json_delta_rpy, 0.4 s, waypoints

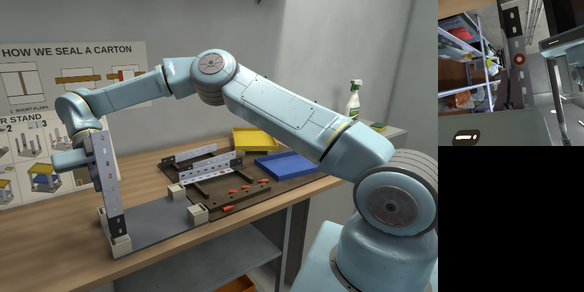R 581 203 187, -65 28 -71, -40 -92 1, 2. Base. Camera 90 480 480, 52 -77 -38, -83 -56 -1

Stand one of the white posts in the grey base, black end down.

{"arm": {"position": {"x": -0.1, "y": 1.6, "z": -5.8}, "rotation": {"roll": 0.2, "pitch": -0.1, "yaw": 0.3}, "grip": 0.00}}
